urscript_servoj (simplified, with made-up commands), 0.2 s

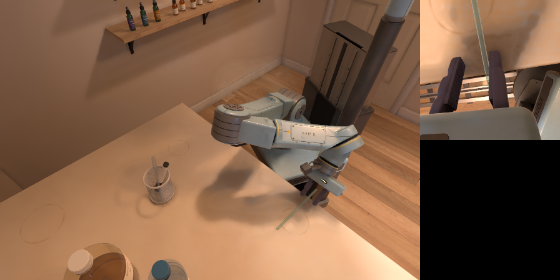R joints -25 66 98 140 141 -138 -167, 190 358 30, 58 24 -78, 39 -92 1, 31. Torso joints 416. Base. Camera 556 674 718, -16 -67 -72, -95 30 -6
servoj([-0.4450, 1.1482, 1.7149, 2.4405, 2.4559, -2.4109, -2.9113])
rq_move(144)
set_torso([0.416])
set_base([0.000, 0.000, 0.0000])

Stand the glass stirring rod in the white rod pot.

servoj([-0.4475, 1.1526, 1.7073, 2.4434, 2.4485, -2.4094, -2.9073])
set_base([0.000, 0.000, -0.0001])
